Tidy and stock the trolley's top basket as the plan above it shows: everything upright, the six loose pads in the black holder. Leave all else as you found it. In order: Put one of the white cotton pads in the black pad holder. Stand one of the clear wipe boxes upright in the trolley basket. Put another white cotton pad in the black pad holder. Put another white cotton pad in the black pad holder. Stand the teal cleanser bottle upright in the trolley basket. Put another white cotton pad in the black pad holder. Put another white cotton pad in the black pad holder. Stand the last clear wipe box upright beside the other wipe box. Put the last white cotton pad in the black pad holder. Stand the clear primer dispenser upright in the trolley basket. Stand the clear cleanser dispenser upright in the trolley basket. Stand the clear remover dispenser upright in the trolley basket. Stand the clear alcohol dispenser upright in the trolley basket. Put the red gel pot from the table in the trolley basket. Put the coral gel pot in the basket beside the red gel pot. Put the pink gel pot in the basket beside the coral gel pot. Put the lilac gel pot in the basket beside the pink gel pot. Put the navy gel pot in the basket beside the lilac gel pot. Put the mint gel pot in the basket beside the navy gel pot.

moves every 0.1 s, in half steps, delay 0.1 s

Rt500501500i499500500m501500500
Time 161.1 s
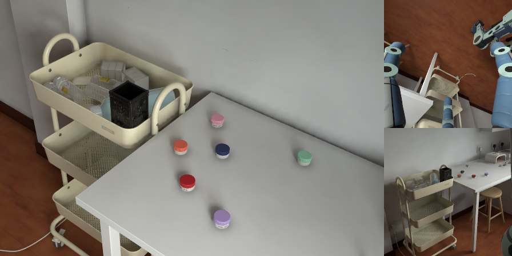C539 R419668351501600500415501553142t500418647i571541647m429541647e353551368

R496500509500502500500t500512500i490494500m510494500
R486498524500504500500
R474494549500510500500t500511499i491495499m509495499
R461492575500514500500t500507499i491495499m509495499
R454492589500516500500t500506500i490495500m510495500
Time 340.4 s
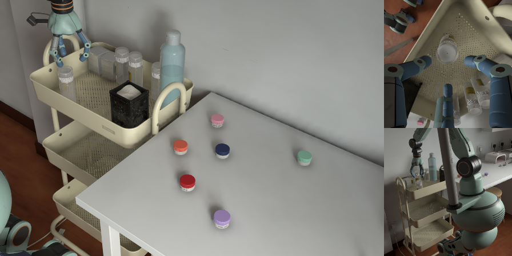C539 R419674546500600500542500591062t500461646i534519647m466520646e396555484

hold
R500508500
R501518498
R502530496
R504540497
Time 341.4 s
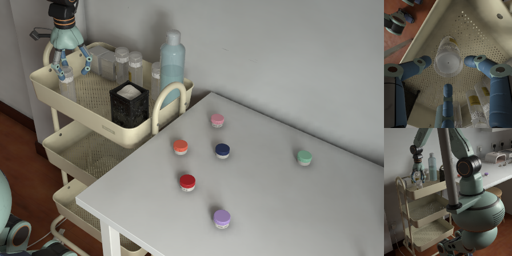C539 R419686545500600500543500590062t500461646i534519647m466520646e398559490

hold
Rt500505500i495497500m505497500
Rt500501500i498499500m501499500
Rt500505499i494496498m506496499
Rt500504500i496498500m504498500
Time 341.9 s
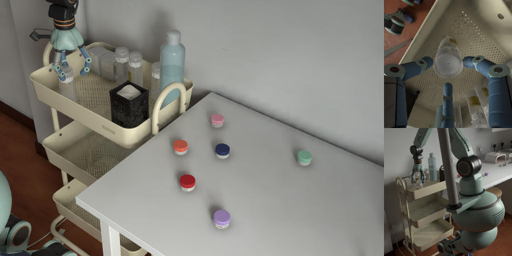C539 R419686545500600500543500590057t500463646i531518647m469518646e398559490

hold
Rt500503501i497499501m503498501
Rt500504500i500499500m503498500
Rt500501500i499499500m501499500
Rt500504498i494496498m504498498
Ri492495497m505497498
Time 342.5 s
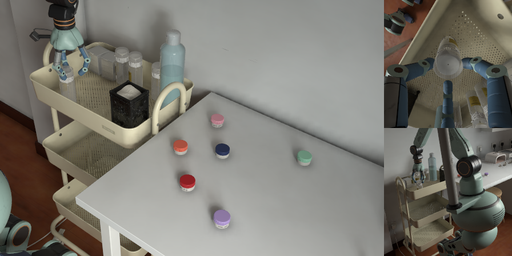C539 R419686545500600500543500590047t500468647i528517647m474515646e398559490

Rt500506498i492494497m506497498
Ri494494498
hold
Ri496494499
Rt500505499i496493498
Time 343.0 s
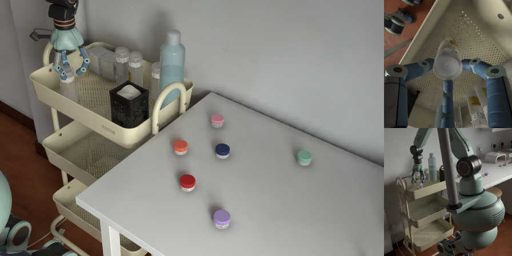C539 R419686545500600500543500590041t500469646i525517646m480512644e398559490

hold
R500492500
R502482501
R508470502500506500500
R521462502500518500500
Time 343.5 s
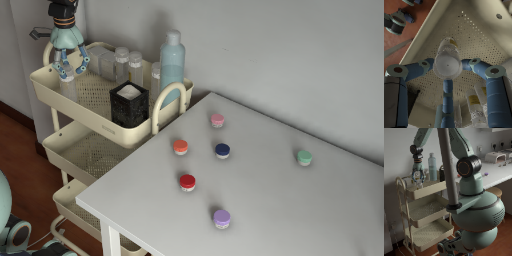C539 R419684545500600500543500590041t500469646i525516646m480512644e398559489

R550468507500540500500
R580480510500560500500
R598490514500574500500
R602492514498580499500
R605492513498584499500
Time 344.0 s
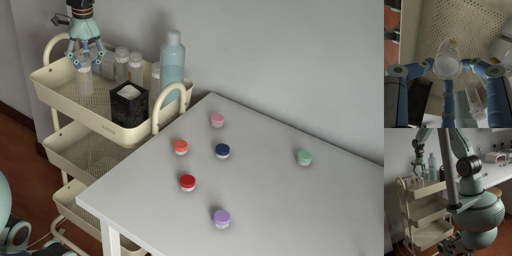C539 R435677547500600500576500565040t500469646i525516646m480512644e403560488

R607492514501584498500i496492498
R607494514501584498500
R601492512499580497500
R578494509499562497500
R549496508501540498500
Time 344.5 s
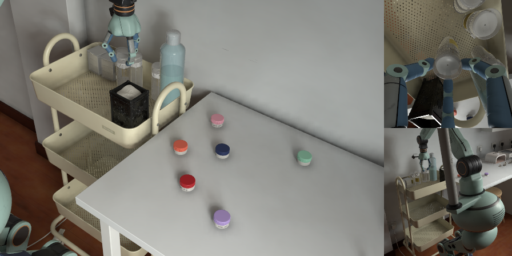C539 R464675551499600500600501492041t500468646i526516646m480512644e416569493

R522498504501520498500
R506500501
hold
hold
R505504509502500501500
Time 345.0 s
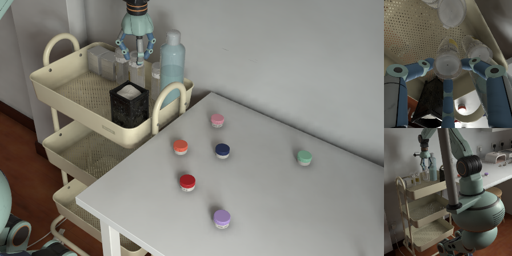C539 R470675551500600500596500473041t500468646i526516646m480512644e419572494

R511508519
R519516529504500500500
R524522538506500501500
R523524536506500501500
R516526526
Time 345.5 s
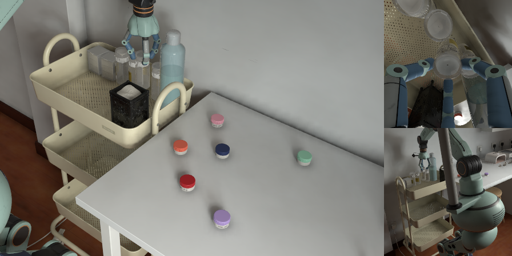C539 R475679559499600503596502473041t500468646i526516646m480512644e423578497

R509530513503500499500
R502532505
R502524501
R500518500t500504499i497495499
Rt500501500i499498500
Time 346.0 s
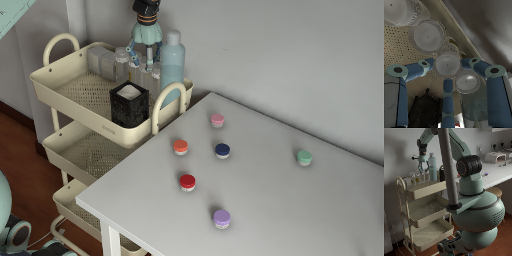C539 R477686561499600505596502473041t500468646i526516646m480512644e425584500

Rt500499500i501501500m499501500
Rt500497500i502501500m497502500
Ri502501500
Rm498501500
R500500500t500501500m496502501
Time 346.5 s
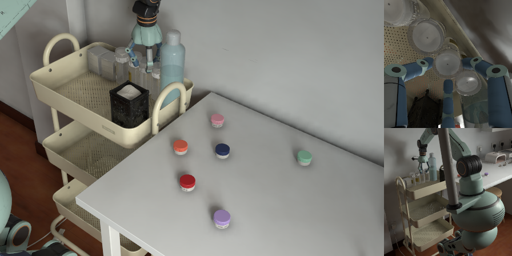C539 R476687561499600505596502473046t500466646i528517646m478513644e426584500

Rt500501500i501500500m496502501
Rm496502501
hold
hold
R500488500m498501501
R499472497t500497500i503501500m496502501
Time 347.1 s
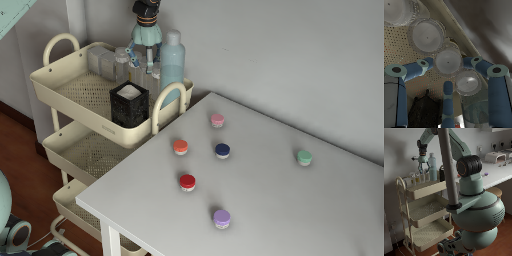C539 R476687561499600505596502473050t500466646i529517647m474516645e425584500

R494450490m496502501
R486436478
R483428452m498501500
R484430428
R494446408
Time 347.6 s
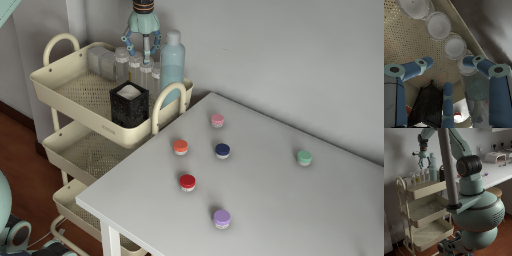C539 R474673556500600505596502473056t500463646i532518647m470518646e421574494

R503464399496502503500
R515480392493510505500
R522490386488520510500
R528498387482526514500
R531504391480532515500
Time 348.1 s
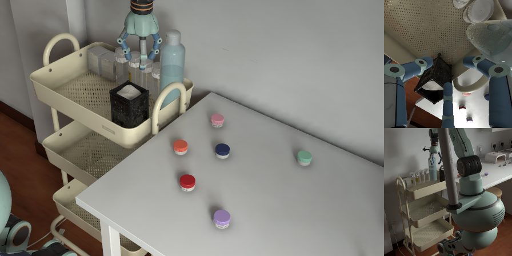C539 R475664528496600501594504466057t500463646i532518647m469518646e417561480

R535512392478534514500
R536514395476534513500
R538518394474534512500
R542522391474534512500
R545526395472532511500
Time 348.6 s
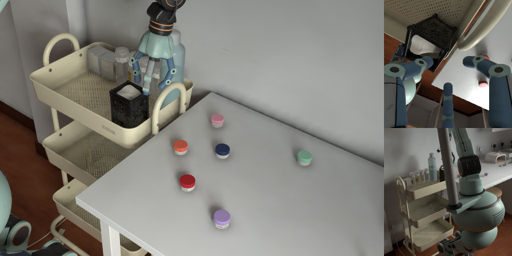C539 R484667498482597485578505438057t500463646i532518647m469518646e426564475

R546530396471532508500
R548532401471532506500
R550534407471530506500
R554542408471530506500
R557548414470528503500
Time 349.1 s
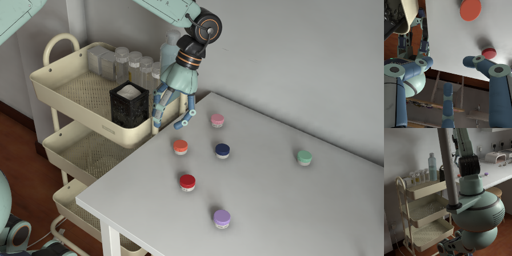C539 R496674470467589470556493417057t500463646i532518647m469518646e443577469

R563552426468526502500
R563554444470524501500
R552548466477518502500
R537536483482512500500
R519520494
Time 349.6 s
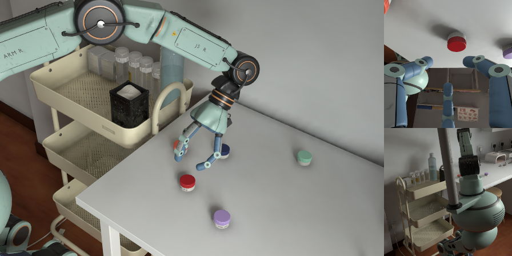C539 R511687452455578457535472411057t500463646i532518647m469518646e461605464

hold
hold
hold
R498512499
R494524495
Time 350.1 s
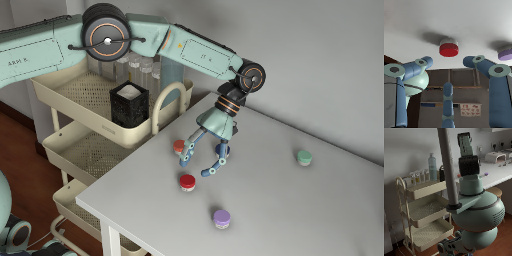C539 R514690451454577455533468411057t500463646i532518647m469518646e463611464

R486534487
R483540480
R486530484
R491518491
R495508496
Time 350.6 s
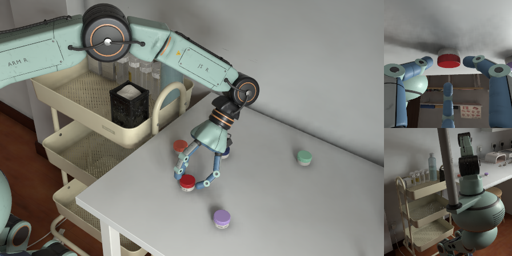C539 R511698447454577455533468411057t500463646i532518647m469518646e463611463

hold
hold
Rt500506500i495497500m504497500
Rt500512500i490494500m510494500
Rt500509500i493496500m507496500
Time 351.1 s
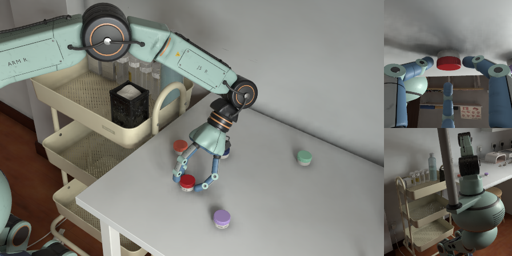C539 R510699447454577455533468411052t500466646i530517647m470517646e463611463

Rt500503499i495497498m505497499
Rt500504497i492494496m506497497
Rt500505498
Rt500507498i493494498m506497498
hold
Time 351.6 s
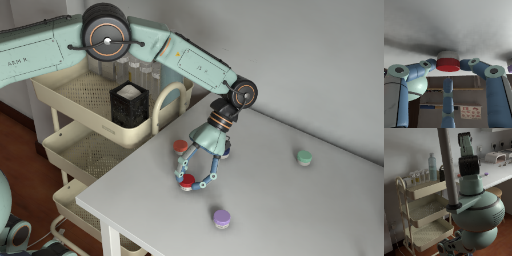C539 R510699447454577455533468411037t500471646i523515646m480511644e463611463

Ri495493498m502499500
hold
hold
R500488500
R500476500
R499454502500502500500i495491497
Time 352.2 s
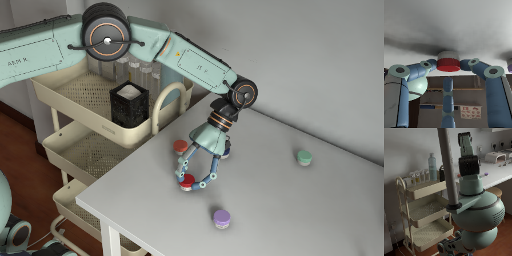C539 R510698447454577455533468411035t500472646i523516646m483510644e463610463

R496434505500504500500
R486412515500506500500
R473400527500508500500
R458402544501510498500
R446416556500510500500
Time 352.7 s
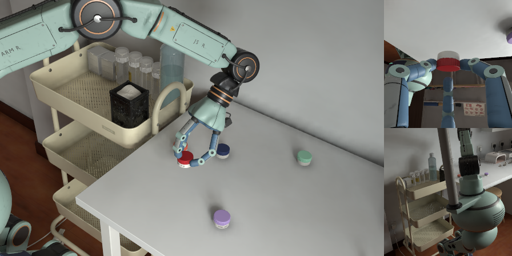C539 R507679450453577457529468410035t500472646i524515646m483510644e458597464

R436432567500510500500
R431450573500510500500
R426464579502510501500
R421474584502512501500
R418486585500512500500i495491497
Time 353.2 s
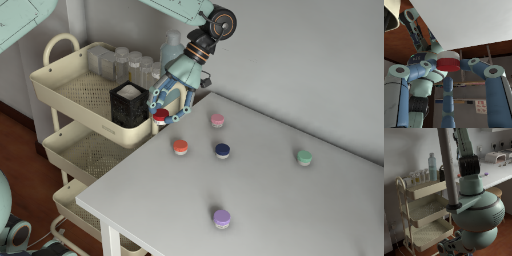C539 R490662469450578462521468408035t500472646i524515646m483510644e444579470

R418494587500510500500
R417500588502510501500
R417504588502512501500
R418510587499512502500
R419516588500512500500
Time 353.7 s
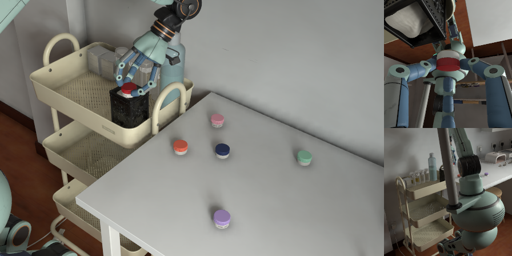C539 R467660492447578467512469406035t500472646i524515646m483510644e432571478

R420522586502510501500
R418524587502510501500
R420528586502512501500
R420530586502512501500
R421536584500510500500
